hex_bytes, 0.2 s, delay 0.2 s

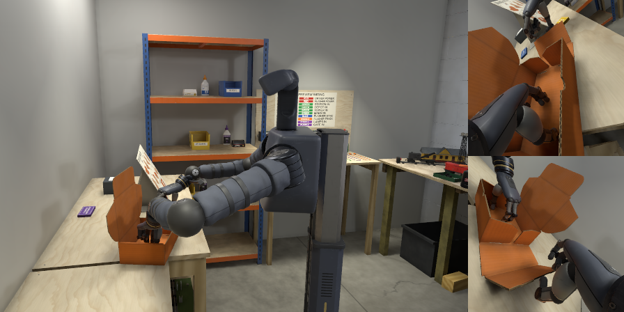R -307 545 1461, -30 92 -25, -68 -39 -62, 24, tips 17 21 105, 16 76 107, 6 43 74, -10 40 66, -21 39 59. L -293 589 1187, -9 100 -1, 45 3 -89, 57, tips 14 -10 124, 24 -82 126, 6 -82 126, -10 -40 67, -21 -39 60. Base. Camera 607, 0 20 98, 100 -1 0

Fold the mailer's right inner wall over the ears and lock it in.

7F08027FD7E77FE7FBB537F57EE80280080080080080080080080080080080080080080080080080080090480E8017F8800800800800800800800800800800800800800800800
